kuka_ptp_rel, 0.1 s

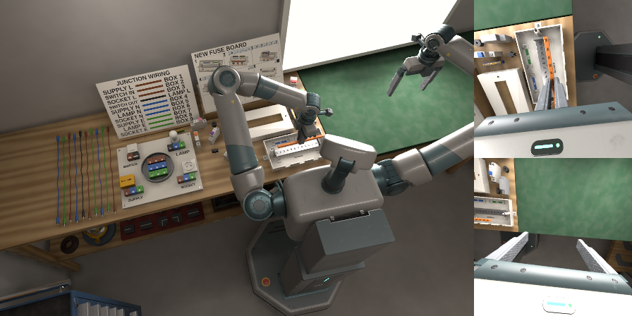R joints -4 120 25 112 -54 96 -148, 416 -452 351, 0 0 -100, 0 -100 0, 128. L joints 118 9 -104 125 -71 68 22, 386 -35 148, 0 0 -100, -100 -7 0, 9. Torso joints 617. Base. Camera -303 347 1408, 46 -6 -88, -19 -98 -3

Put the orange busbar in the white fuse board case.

R: PTP_REL {A1 0.04, A2 -0.10, A3 -0.05, A4 -0.02, A5 -0.07, A6 0.04, A7 -0.06}
L: PTP_REL {A1 0.60, A2 -1.66, A3 -0.87, A4 1.61, A5 -3.28, A6 -0.99, A7 3.59}
L: GRIP(0.0)
